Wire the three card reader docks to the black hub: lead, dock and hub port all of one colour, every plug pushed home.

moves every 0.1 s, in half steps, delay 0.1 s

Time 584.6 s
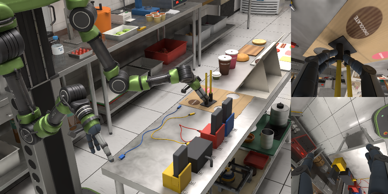C528 R453683498526595482450529581126t500425646i512574647m488574647e373691556 L573727672556583505492500600013t500516645i512487646m488485646e457686654

Lt500503500i500497500m500497500
Lt500504500i500496500m500496500
Lt500511500i500488500m500489500
Lm500491500
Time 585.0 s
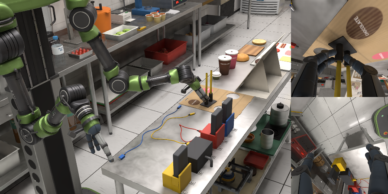C528 R453683498526595482450529581126t500425646i512574647m488574647e373691556 L573727672556583505492500600020t500519645i512484646m488481647e457686654

Li500491500
Lm500497500
hold
hold
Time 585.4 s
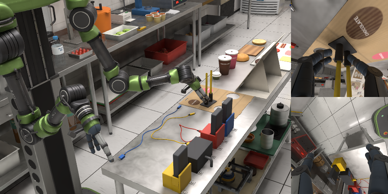C528 R453683498526595482450529581126t500425646i512574647m488574647e373691556 L573727672556583505492500600039t500529645i512473646m488472647e457686654

L494496499
L480490498
L460482497
L435472496
L420466494
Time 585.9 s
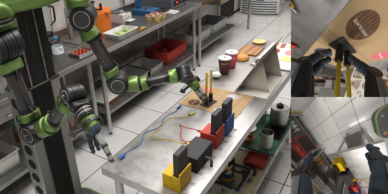C528 R453683498526595482450529581126t500425646i512574647m488574647e373691556 L571726672556583504492500600040t500529645i512472646m488472647e455687654

L433472495
hold
hold
hold
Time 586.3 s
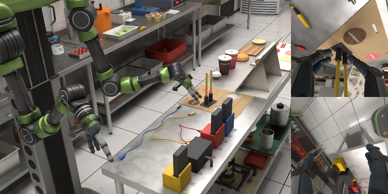C528 R452683498526595482450529581126t500425646i512574647m488574647e373691556 L561722671556583504492500600040t500529645i512472646m488472647e446690654

hold
hold
R508506514500498500500t500504500i500496500m500496500 L495494501499502506500
R522516529501494498500t500512500i500488500m500488500 L493488500500502512500
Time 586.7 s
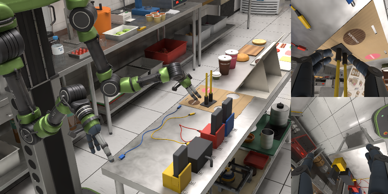C528 R453683498526595482450529581126t500425646i512574647m488574647e373691556 L561722671556583504492500600040t500529645i512472646m488472647e446690654

R541528548501490498500 L490482501500502519500
R558538563502486497500t500511499i500490499m500490499 L487474502502502524500
R569546576504484498500t500511499i500490499m500490499 L480464502501504529500
R578550584504482498500t500511500i500489500m500489500 L473450502502504532500
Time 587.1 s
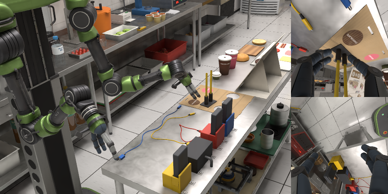C528 R458687504527595483446529579106t500438646i512561647m488561647e372691558 L559720671549587504493499600040t500529645i512472646m488472647e449689653

R579552589502482497500t500512500i500488500m500488500 L462434505502506527500
R581554590502480497500t500513500i500487500m500487500 L449418507503508523500
R581554590502480497500t500512500i500488500m500488500 L442410507505510515500
R583554591502480497500t500512500i500488500m500488500 L436406506505512508500
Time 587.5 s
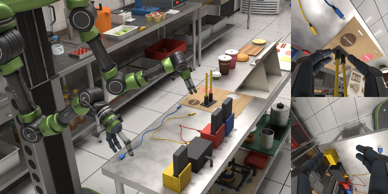C528 R471695517529595487439529574078t500452645i512547647m488547647e373691560 L554711672535593504496497600040t500529645i512472646m488472647e453688654

R583554591503482495500t500512500i500488500m500488500 L436408506504512505500
R581554590503482495500t500512500i500488500m500488500 L438410507505510503500
R577552586502482497500t500512500i500488500m500488500 L442418507505510503500
R569546579502484497500t500511500i500488500m500488500 L448428506505508503500
